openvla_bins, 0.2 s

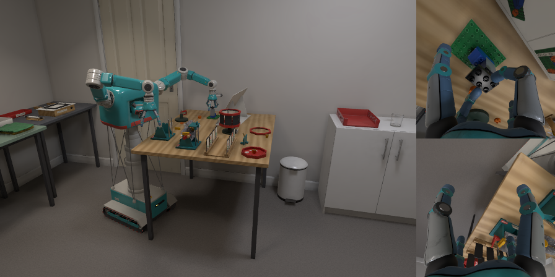R -349 -101 1712, 0 94 34, 53 -29 79, 126, tips 0 -73 123, 72 0 123, 0 72 123, -72 0 123. L 39 -278 2560, 0 94 35, 92 13 -37, 27, tips 0 21 111, 77 0 122, 0 -19 111, -80 0 120. Base. Camera 714, 0 -94 -34

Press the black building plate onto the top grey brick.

128 128 128 128 128 128 255 128 128 128 128 128 128 128 128 128 128 128 128 128 129 128 128 128 128 23 128 128 128 129 128 127 128 128 128 129 128 129 128 128 128
